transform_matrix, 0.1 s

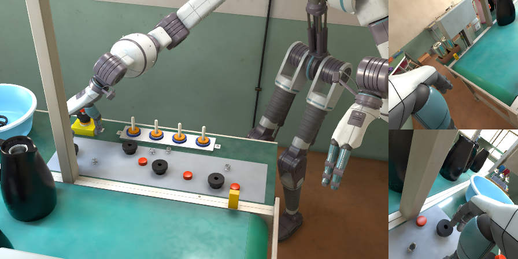R 877 -219 85, -2 1 -100, 86 -52 -2, 68, tips 22 11 154, 33 100 155, 9 99 155. L 516 522 251, -1 0 -100, -94 -34 0, 119, tips 21 14 152, 30 -130 154, 6 -130 154. Base. Camera 1369 933 992, -53 -61 -59, -77 64 3
right matrix: 0.516 0.856 -0.020 0.877 0.857 -0.516 0.011 -0.219 -0.001 -0.023 -1.000 0.085; gripper: 0.068; thumb: 0.022 0.011 0.154; index: 0.033 0.100 0.155; middle: 0.009 0.099 0.155
left matrix: 0.340 -0.941 -0.005 0.516 -0.941 -0.340 0.002 0.522 -0.004 0.004 -1.000 0.251; gripper: 0.119; thumb: 0.021 0.014 0.152; index: 0.030 -0.130 0.154; middle: 0.006 -0.130 0.154
base: 0.000 0.000 0.000

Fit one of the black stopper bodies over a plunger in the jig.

right matrix: 0.516 0.857 -0.004 0.913 0.856 -0.516 0.010 -0.224 0.006 -0.009 -1.000 0.067; index: 0.033 0.098 0.155; middle: 0.009 0.097 0.155
left matrix: 0.339 -0.941 -0.005 0.516 -0.941 -0.339 0.001 0.522 -0.002 0.004 -1.000 0.251
